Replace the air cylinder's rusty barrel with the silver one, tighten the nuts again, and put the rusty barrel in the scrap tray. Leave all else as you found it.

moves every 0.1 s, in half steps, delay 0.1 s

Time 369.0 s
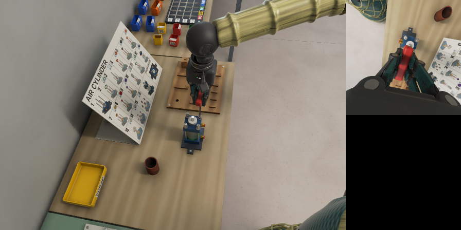C555 R511666383499600499411500546016e630587392

R501500498503618497500
R500500500500612497500e483448409
R500500500501598496500e479458417
R500500500503572497500
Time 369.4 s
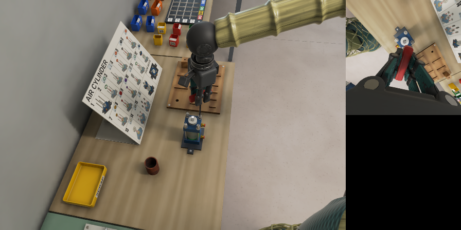C555 R511666383499600499473501596016e628577374

R501500498503536497500
hold
hold
R501490498500494497500
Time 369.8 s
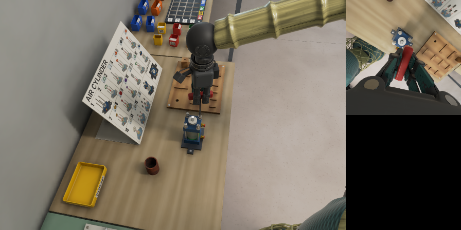C555 R511666383499600500489500599016e627575369

R501482498500486497500
R501482498501462498500e509516536
R500488500500434500500e513528561
R500496503500408500500e513542580
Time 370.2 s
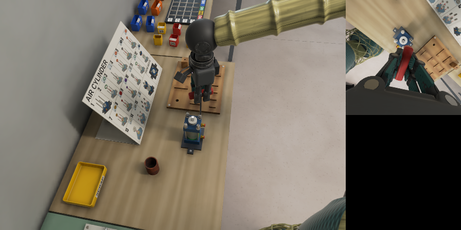C555 R512663383500600500462500592016e628578376

R500498500500390500500
R498500499500384500500e507556590
R498498499498382499500
R499500502498382499500e499560581
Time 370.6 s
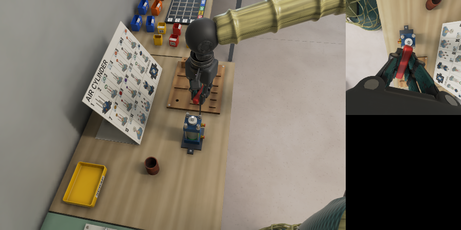C555 R511663383500600501406500533017e630589394

R498500499497382500500
R500500497499382502500e494558566
R498500499500384500500
R500500500500384500500e490552552
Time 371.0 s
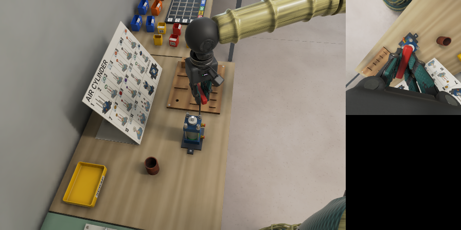C555 R511663383500600500414500448017e629601408

R498500499500386500500
R500502500500388500500e488550542
R498500499500388500500
R498500499498388499500e486546535
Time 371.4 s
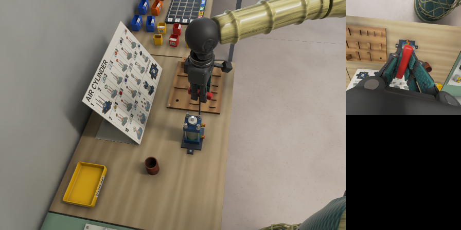C555 R511663383500600500482500402017e627611417

R500500497498388499500
R500500497500390500500e487540531
R498500499500392500500
R500500500500392500500e488538524
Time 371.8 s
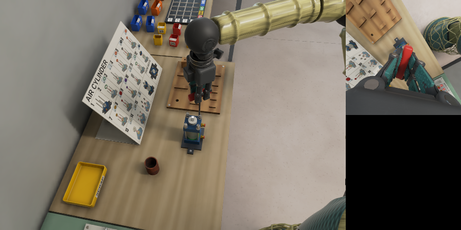C555 R511663383500600500560500420017e623619423

R498500499500392500500
R498500499500392500500e487536521
R500498497500394500500
R501500498498394499500e486534520
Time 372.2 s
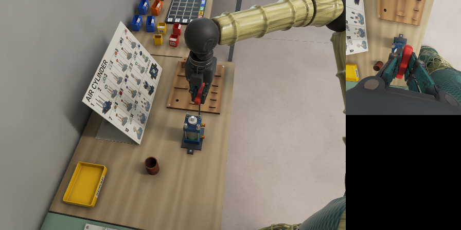C555 R511663383500600501599500487017e621627428

R500500500498392499500
R498500499500392500500
R498500499500392500500e487532515
R500498497499392502500
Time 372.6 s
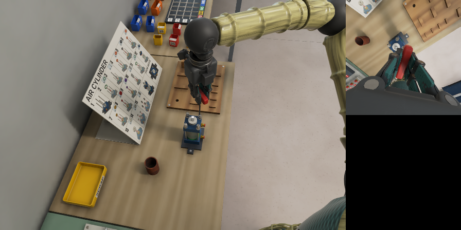C555 R511663382500600501578500563017e618633431

R498502499498394499500e485532514
R500500500500394500500
R498500499500402500500
R500498497500418500500e488522508
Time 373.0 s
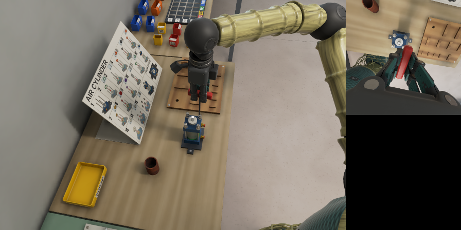C555 R511663383500600500512500599017e615639433

R500502497500442500500
R498504499500466500500
R500506500500484500500
R501506498500494500500
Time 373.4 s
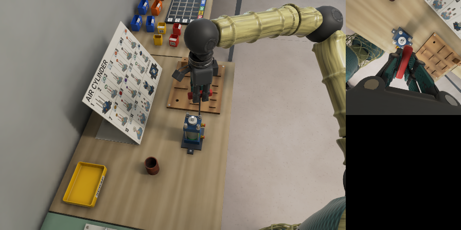C555 R511664383500600500482500598017e614642434

R500508497
R498510499
R498514499
R498518499
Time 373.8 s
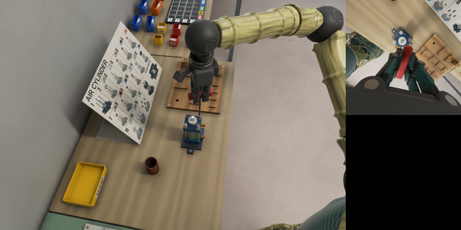C555 R511664382499600501481499598017e614642434

hold
hold
R500508500
R500500500
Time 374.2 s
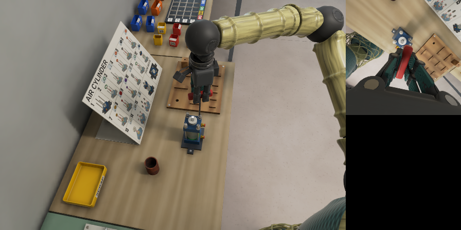C555 R511664382499600501481499598017e614642434

hold
R501500498
R503500497
R503500497
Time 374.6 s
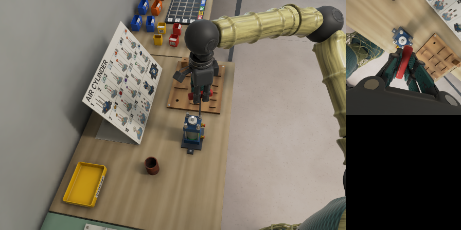C555 R511664382500600500481500598017e614642434

hold
R498502499
R497504500
R497504500
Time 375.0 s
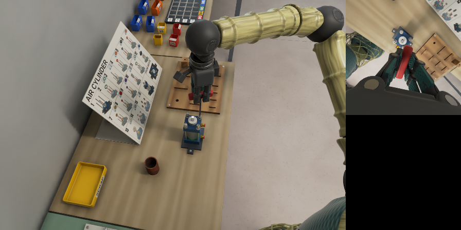C555 R511665383500600500482500598017e614642434

R498502499
hold
hold
R500500500500530500500e503500500
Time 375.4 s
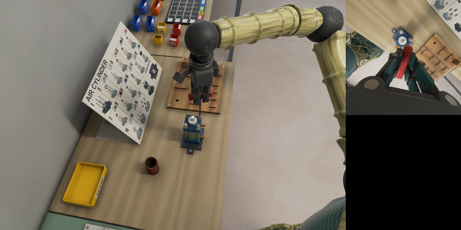C555 R511665383500600500482500598017e614642434

R503500500500562500500
R503500500500584500500
R501500498500598500500e514478493
R500500500501606498500
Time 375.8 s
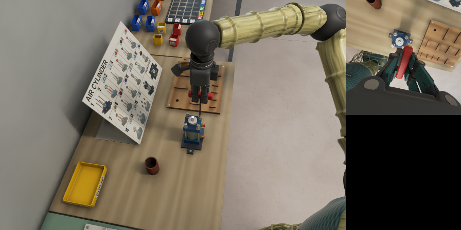C555 R511665383499600500539500592017e617639433

R500500500500606497500
R503502500500606500500e512476489
R503502500500606500500
R501500498500606497500
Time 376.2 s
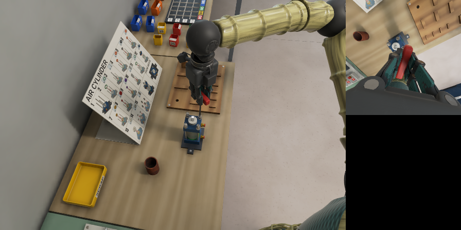C555 R512665383499600500593501537017e620633431

R501500498500606497500e509470484
R501500498500606497500
R501500498498606499500e510472485
R501500498500606497500
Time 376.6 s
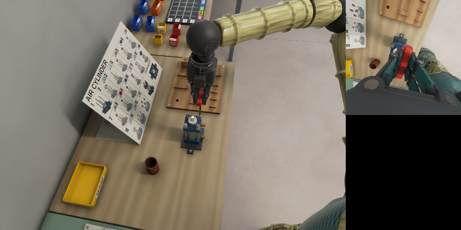C555 R512665383499600500592501460017e623626427

R501502496500608497500e510466479
R501502496501610498500
R501502498500612497500e510464477
R500502500498612499500
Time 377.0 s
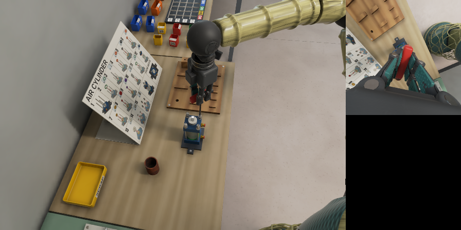C555 R512665383499600500534501406017e626618423

R500502500500612497500e508462472
R500502497500610497500
R500502497500610497500e506456465
R500500497501612498500e507456464
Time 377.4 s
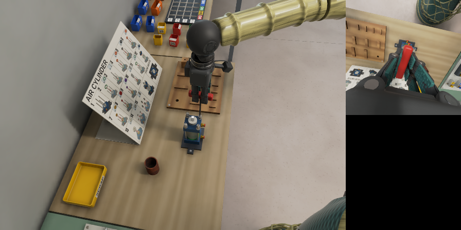C555 R512665383499600500453499412017e628609416

R500500497500612497500
R500500500500610497500e505452454
R501500498500610497500
R501502498500612497500e503448444
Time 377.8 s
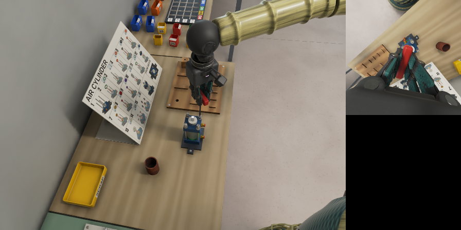C555 R512665383499600499403499475017e630599407

R500502497501612498500e500448442
R500500497500604497500
R498500499500590497500e494456442
R500500500500564497500
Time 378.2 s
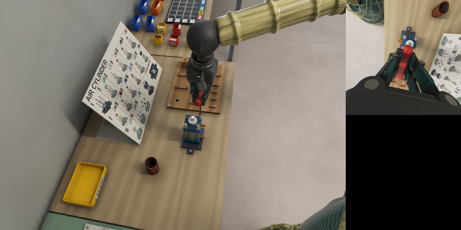C555 R512665383499600499413500549017e630589395

R501500498501530498500
hold
hold
hold
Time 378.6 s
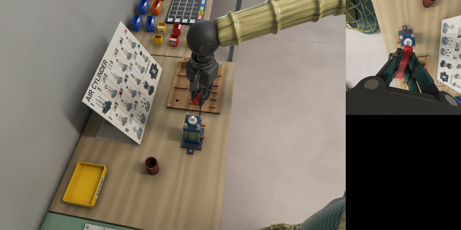C555 R512665383499600500420499560017e631587392

R500492500500496497500
R500482500500488497500
R501476498501464498500e500514521
R500478497502438501500e500528540
R499482502500414500500e500540552
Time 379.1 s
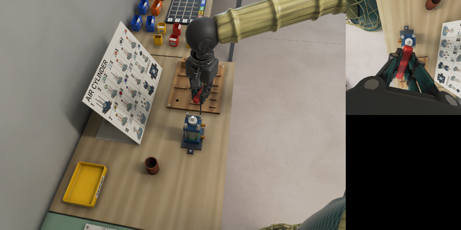C555 R512662382500600500410500544017e631590396

R499482502500396500500e496548557
R500484497500388500500e493550554
R498486493500388500500e490546549
R496490489500388500500e485544545
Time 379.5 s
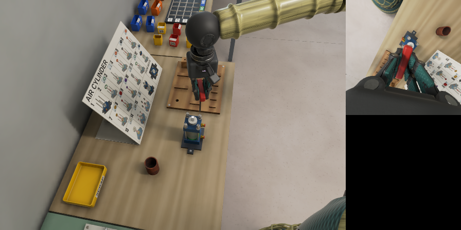C555 R512658382500600500405500469017e629600407

R495496485498388499500e482542540
R496500480498388499500e480540536
R495500478500388500500e478538531
R495500478499388502500e478538529
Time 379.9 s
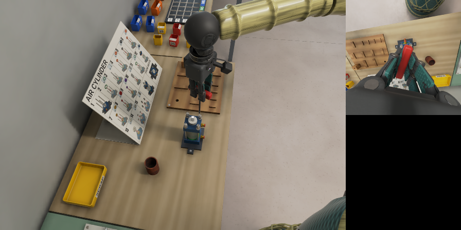C555 R511657379500600500459500409017e625609415

R495500478500388500500e475536526
R494500476500388500500e474534525
R495500478500388500500e473534522
R497502482498388499500e476536522
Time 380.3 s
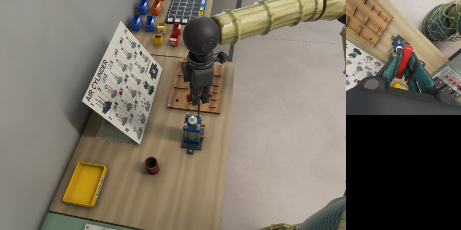C555 R510657374500600500541501409017e620616420

R498502487498388499500e476536522
R497504492500388500500e478538523
R498506493499388502500e479538522
R500506497500390500500
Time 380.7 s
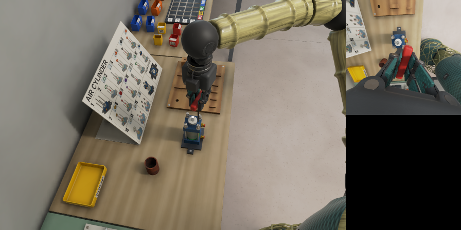C555 R509658372500600500595500469017e615624425

R500506500500392500500e482538518
R498506499500394500500
R498506499498394499500
R500506500500408500500e495510506
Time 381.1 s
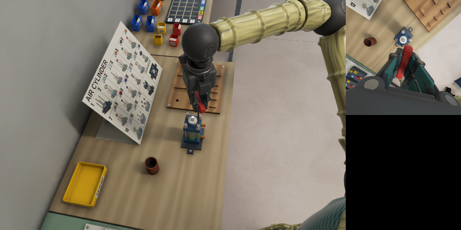C555 R509659372500600500588500547017e611631428

R501506498500428500500
R501508498500452500500
R498512499500474500500
R498510499500488500500
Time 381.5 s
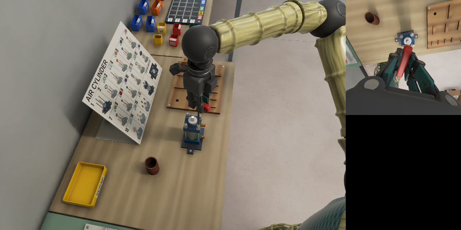C555 R509661372500600500557500582017e611633429

R501508498
R501508498
R501510498
R498514499
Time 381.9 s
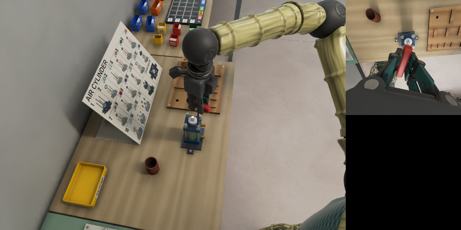C555 R509662372499600500554500584017e611633430

R498518499
hold
hold
R500508500
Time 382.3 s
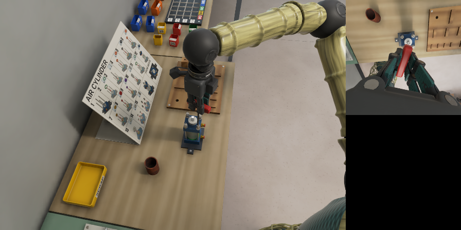C555 R509662372499600501554500584017e611633430

R500500500
hold
R501500498
R503500497
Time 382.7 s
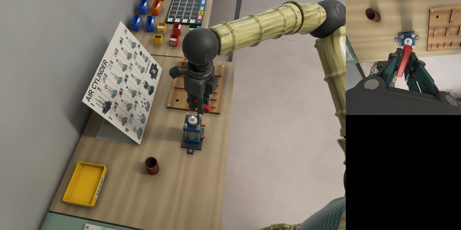C555 R509662372500600500554500584017e611633430

R503500497
R500502497
R498502499
R497504500
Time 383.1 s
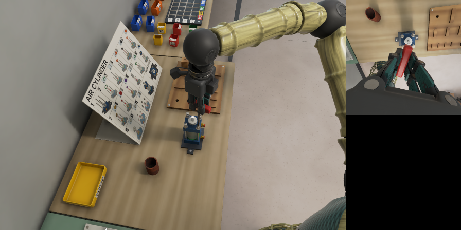C555 R510662371499600500554500584017e611633430

R499506502
R500504500
hold
hold
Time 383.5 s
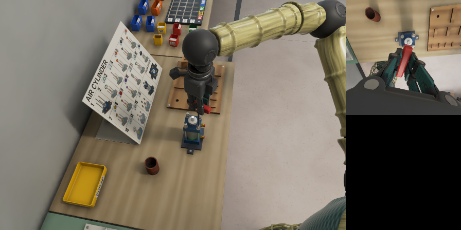C555 R510663372500600500554500584017e611633430

R500502500500530500500
R501500498500562500500
R501500498500586500500e513474488
R501500498501600498500
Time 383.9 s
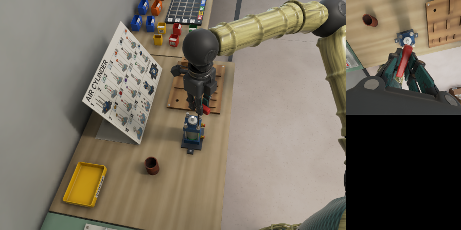C555 R510663372499600500577501564017e614630428

R501500498500606497500e514466483
R501500498501606498500
R501500498501608498500e515464479
R501500498500612497500
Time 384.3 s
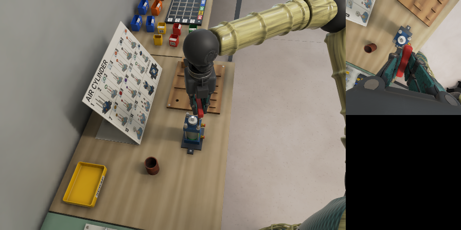C555 R510663372499600500600501491017e617622424

R501500498500612497500e514462475
R501500498500612497500
R501500498500612497500e513458472
R501500498500612497500
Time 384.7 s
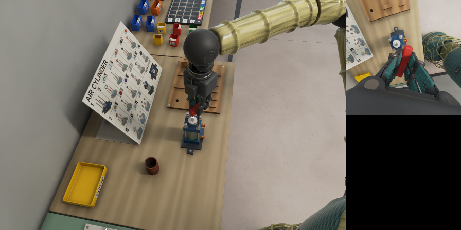C555 R510663372499600500560500420017e621614419

R501500498500612497500e513454464
R501500498501612496500
R500500497501612496500e508452457
R500500497501612496500
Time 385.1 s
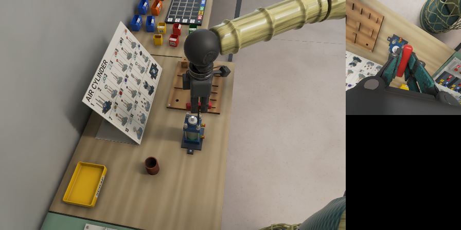C555 R510663372499600500481500402017e624604410

R501500498500612497500e509450450
R501500498500614497500
R501500498500612497500e507448440
R500500497500612497500
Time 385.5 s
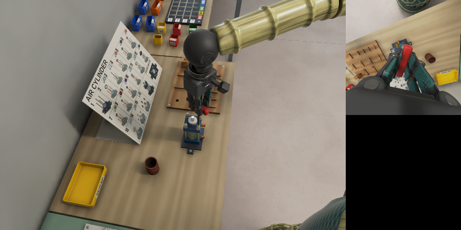C555 R510663372499600500414499449017e627593399

R500500497500612497500e503448429
R501500498500612497500
R501500498500612497500e498448416
R500500497500612497500
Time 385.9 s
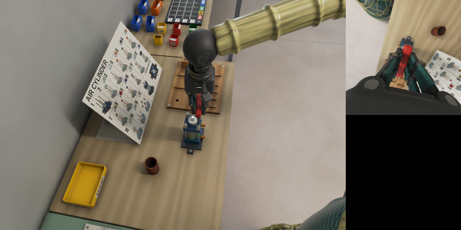C555 R510663372499600499404499529017e627581383

R500500497501612498500e488448403
R500500497503612497500
R501500498503600497500e483462406
R501500498501584496500e486482443
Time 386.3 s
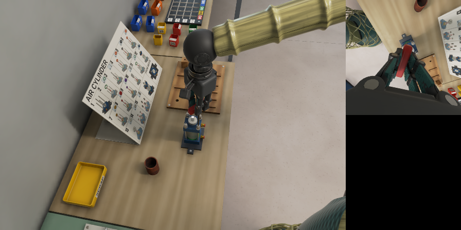C555 R510663372499600499457500590017e625572362

R501500498500554497500e493494478
R501500498500522497500
R501500498
hold
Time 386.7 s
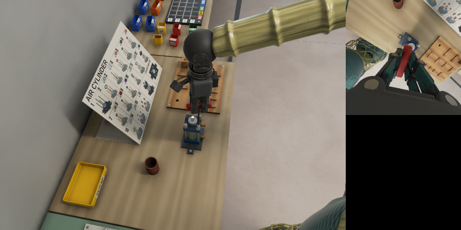C555 R509663372499600500489500599017e625571359

hold
R503492500500494497500
R501484498500490497500e504504517
R501480498501468498500e507512538
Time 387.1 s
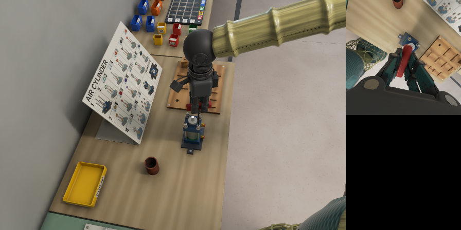C555 R510662372499600500487500599017e625571361

R500486500501438498500e510522559
R500496500500412500500e511536583
R500500500498394499500
R500500500498384499500e505552599
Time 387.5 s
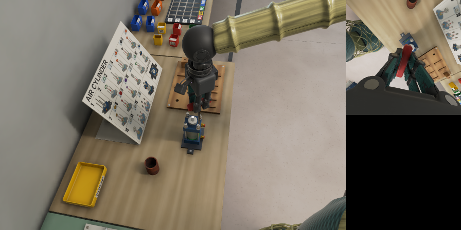C555 R510660372500600500440500580017e627578376

R498498499499382502500
R498500499499382502500e499558591
R498500499500382500500
R500502500498382499500e489558575
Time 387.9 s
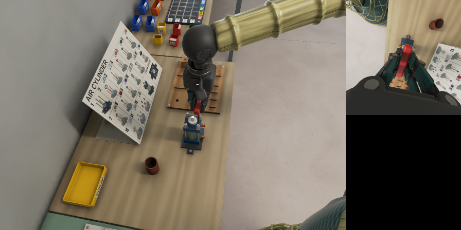C555 R510660372500600500400500505017e627590395

R500500497498382499500e488560569
R500500500499382502500
R498500499500384500500e486552554
R500500497500384500500
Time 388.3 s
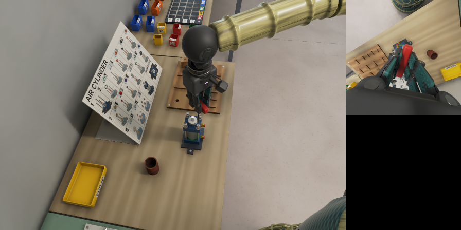C555 R510660372500600500433500426017e624602408

R498500499498386499500e482550545
R500500500498388499500
R498500499500388500500e482546537
R498500499499386502500
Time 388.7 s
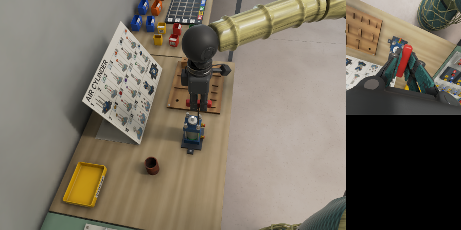C555 R509660372500600500511500401017e620612417

R498500499500388500500e484544531
R501500498500388500500
R498500499500388500500e484540525
R500500497500388500500
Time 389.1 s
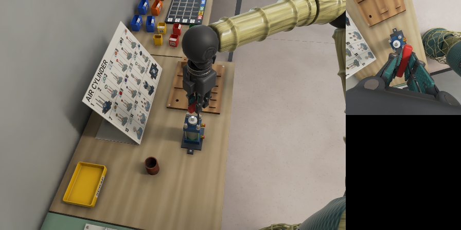C555 R509660372500600500581500442017e617621423

R498500499500390500500e482538521
R498500499498392499500
R500500500498392499500e482536518
R500500500500392500500
